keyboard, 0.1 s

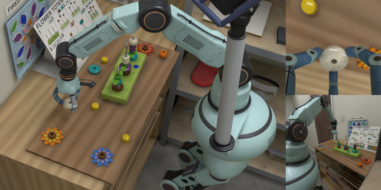R -188 1285 1095, 0 100 0, -56 0 -83, 48, tips 0 -31 147, 29 17 147, -28 16 146. Base. Camera 1378, 6 74 67, 100 -8 0

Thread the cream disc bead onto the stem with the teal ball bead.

> d16 r21 w11 x14
